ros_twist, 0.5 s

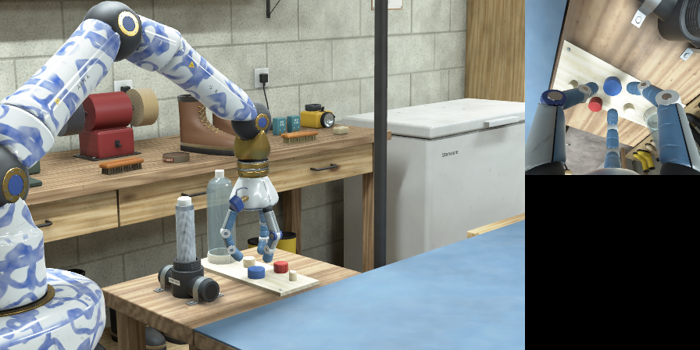R 601 71 57, 1 -1 -100, 1 100 -1, 48, tips 0 -32 146, 28 16 147, -27 16 146. Base. Camera -404 -1121 515, 64 74 -19, 76 -66 -2

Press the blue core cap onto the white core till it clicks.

twist: {linear: {x: -0.001, y: 0.000, z: -0.051}, angular: {x: 0.00, y: 0.00, z: 0.00}}
gripper: {position: 0.021}
thumb: {thumb_x: 0.000, thumb_y: 0.015, thumb_z: -0.005}
index: {index_x: -0.023, index_y: -0.012, index_z: -0.009}
middle: {middle_x: 0.022, middle_y: -0.012, middle_z: -0.007}
cmd_vel: {linear: {x: 0.000, y: 0.000}, angular: {z: 0.000}}
